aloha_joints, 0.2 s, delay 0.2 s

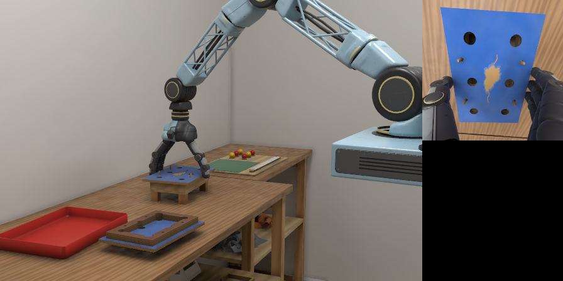R joints 10 51 2 86 -2 43 -17, 819 -106 86, 1 1 -100, 98 18 2, 152, tips 0 -95 173, 30 87 177, 0 87 177, -30 87 177. Torso joints 527. Camera -265 1536 495, 50 -85 -15, -86 -50 0
[0.167, 0.889, 0.036, 1.495, -0.027, 0.746, -0.304, 1.00, 0.000, -0.095, 0.173, 0.030, 0.087, 0.177, 0.000, 0.087, 0.177, -0.030, 0.087, 0.177, 0.527]

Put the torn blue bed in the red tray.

[0.166, 0.891, 0.037, 1.494, -0.027, 0.742, -0.304, 0.96, 0.000, -0.087, 0.178, 0.030, 0.076, 0.179, 0.000, 0.076, 0.179, -0.030, 0.076, 0.179, 0.527]
